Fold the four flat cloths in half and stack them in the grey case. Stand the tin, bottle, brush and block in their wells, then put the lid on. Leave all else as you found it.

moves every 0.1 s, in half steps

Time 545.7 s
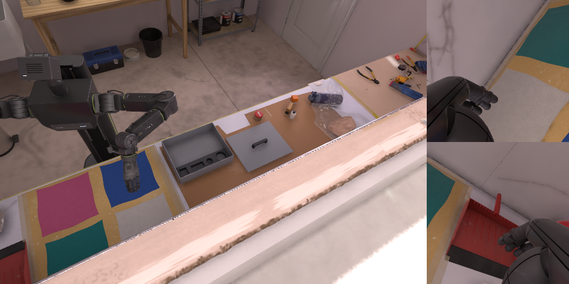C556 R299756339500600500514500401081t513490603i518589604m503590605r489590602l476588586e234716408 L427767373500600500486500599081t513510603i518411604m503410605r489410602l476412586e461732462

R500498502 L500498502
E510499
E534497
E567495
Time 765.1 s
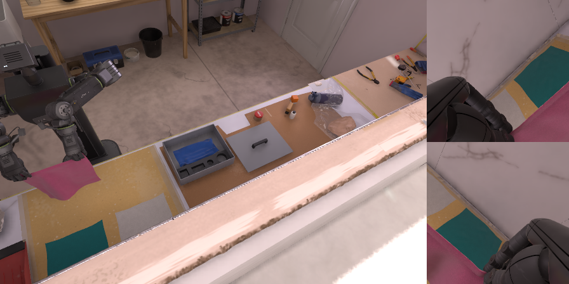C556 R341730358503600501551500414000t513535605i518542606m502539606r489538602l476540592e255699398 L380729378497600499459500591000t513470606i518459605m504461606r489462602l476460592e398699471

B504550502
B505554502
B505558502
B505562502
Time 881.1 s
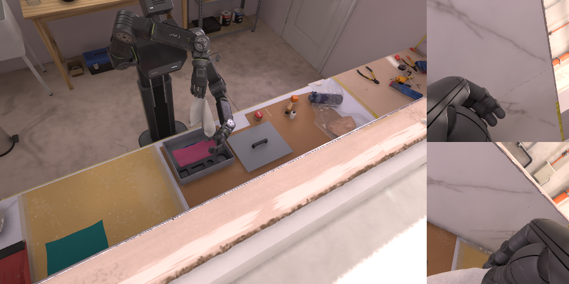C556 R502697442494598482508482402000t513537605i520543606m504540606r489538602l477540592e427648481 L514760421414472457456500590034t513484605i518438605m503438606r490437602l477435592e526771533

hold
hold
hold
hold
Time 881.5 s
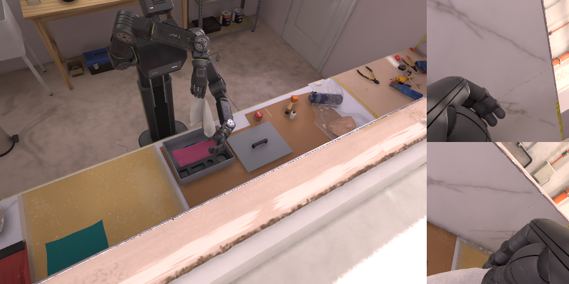C556 R502697442494598482508482402000t513537605i520543606m504540606r489538602l477540592e427648481 L514760421414472457456500590034t513484605i518438605m503438606r490437602l477435592e526771533

hold
hold
hold
hold
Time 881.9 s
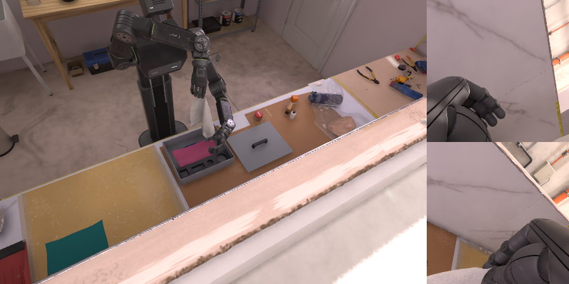C556 R502697442494598482508482402000t513537605i520543606m504540606r489538602l477540592e427648481 L514760421414472457456500590034t513484605i518438605m503438606r490437602l477435592e526771533

hold
hold
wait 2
L499498502
R496498502501502498500 L504498505
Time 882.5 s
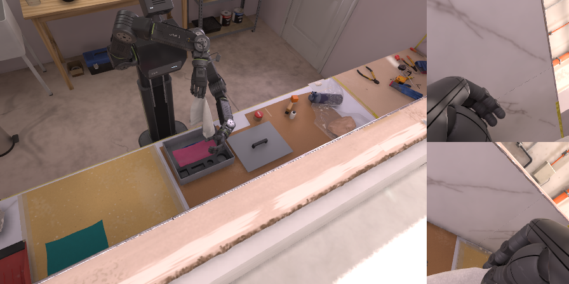C556 R502697442494598482508482402000t513537605i520543606m504540606r489538602l477540592e427648481 L514760421414472457456500590034t513484605i518438605m503438606r490437602l477435592e526771533

R496498502500502496500 L511496509501500498500e516492505
R495498501501504494500 L522496515
R497500501502504492500 L527496520502498497500
R497500501503506490500 L537496528502496497500
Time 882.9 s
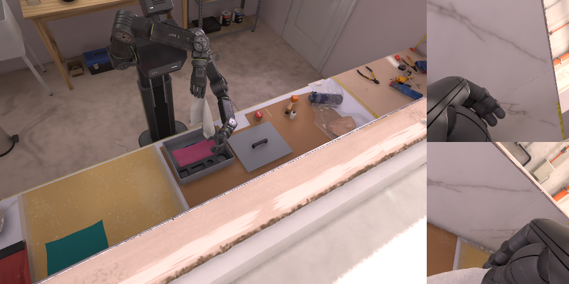C556 R502697442496598483505483402000t513537605i520543606m504540606r489538602l477540592e426647480 L517759423414473457455500589034t513484605i518438605m503438606r490437602l477435592e529770535

R497500501502508489500 L541496533503494495500
R496500500503508488500 L545496538501492494500
R497500501503510488500 L545496542501490494500
R497500501504512486500 L541494545503490495500
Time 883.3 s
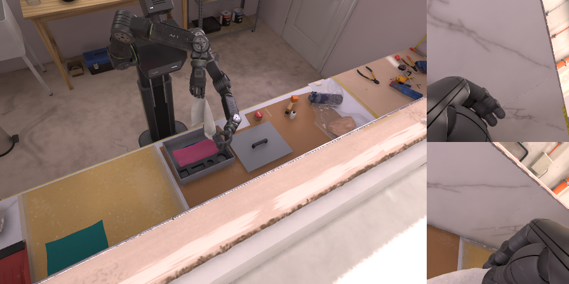C556 R502698442502599484500484401000t513537605i520543606m504540606r489538602l477540592e425647480 L525759428415477453451500587034t513484605i518438605m503438606r490437602l477435592e533770542

R497500501502514485500 L535494543503488495500
R497500501501516487500 L528494544503484495500
R497500501501518487500 L518496545503480495500
R498502499501520487500 L510496547503478495500
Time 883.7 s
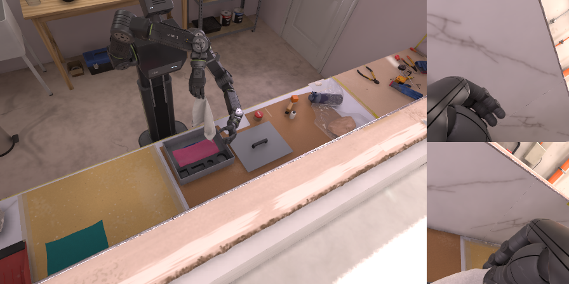C556 R502698441508598485490486402000t513537605i520543606m504540606r489538602l477540592e425647480 L530759435419480445444500583034t512484605i518438605m503438606r490437602l477435592e537771551

R498502499501520487500 L502496552503474495500
R498502499498520487500 L496494555502470497500
R497502501498520487500 L492494558502468497500
R497500501498520487500 L488494560502466497500
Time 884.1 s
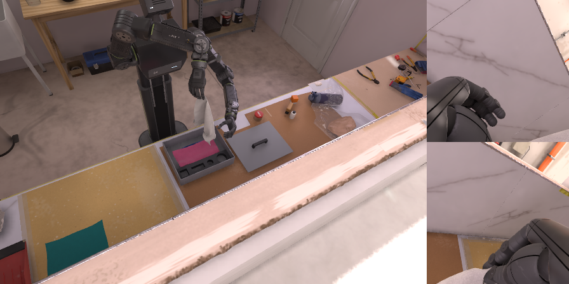C556 R503698441513598484479487403000t513537605i520543606m504540606r489538602l477540592e427647481 L531759442427483434433500574034t512484605i518438605m503438606r490437602l477435592e538772564

R497500501498520487500 L483494562504466498500
R498502499498520487500 L478494561504466498500e504492565
R498502499498520487500 L477492560504464498500e496496558
R498502499497520489500 L473494554504466498500e486504548
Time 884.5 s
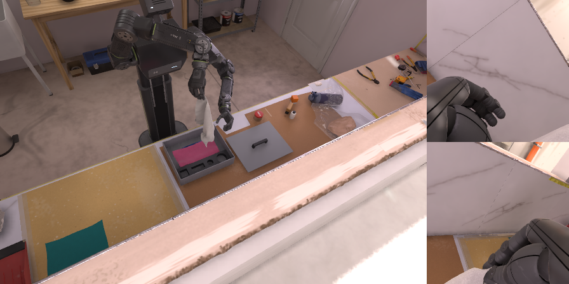C556 R503699441519596480466488407000t513537605i520543606m504540606r489538602l477540592e428648482 L529758453444486419418499557034t512484605i518438605m503438606r490437602l477435592e540770575

R497502501497520489500 L471494550502466497500e481508537
R497502501497520489500 L468494546501466498500
R497502501497520489500 L466494543501468498500
R498502499495520488500e518500517 L459494539503468499500
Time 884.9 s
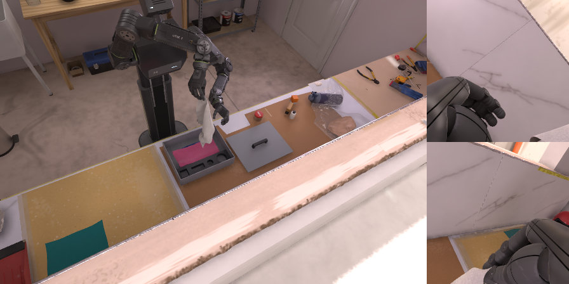C556 R504699441522595477455489412000t513537605i520543606m504540606r489538602l477540592e430648483 L526757461460489409408500540034t512484605i518438605m503438606r490437602l477435592e536771582

R498502499494520490500 L456494537503468499500
R499502502494520490500 L450494534503468499500
R499500502494520490500e521502524 L447492532503468499500
R499502502494520490500 L445492528503468499500
